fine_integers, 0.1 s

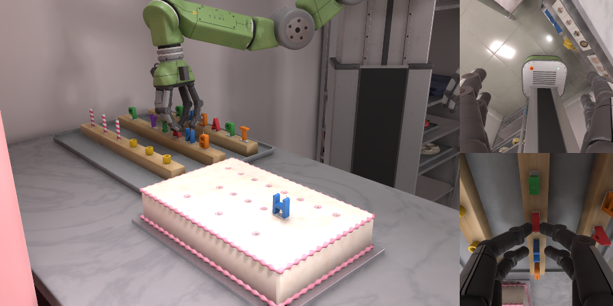R 238 -544 72, 13 11 -99, -69 72 0, 6, tips 18 -11 147, 18 11 147, -18 19 147, -18 -19 147. L 378 86 159, 0 0 -100, 0 -100 0, 126, tips 18 74 147, 18 -74 147, -18 -74 147, -18 74 147. Base. Camera 1308 -376 414, -93 -5 -36, -4 100 -1
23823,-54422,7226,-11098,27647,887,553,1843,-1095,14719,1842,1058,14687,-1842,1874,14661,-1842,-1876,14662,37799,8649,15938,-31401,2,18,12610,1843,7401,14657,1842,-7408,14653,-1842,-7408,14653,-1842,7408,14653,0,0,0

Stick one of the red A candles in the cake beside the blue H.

23830,-54435,7224,-11098,27648,887,0,1843,-271,14289,1842,85,14231,-1842,1891,14682,-1842,-1892,14683,37790,8660,15945,-31411,8,-1,12610,1842,7401,14657,1842,-7408,14653,-1842,-7408,14653,-1842,7408,14653,15,7,6
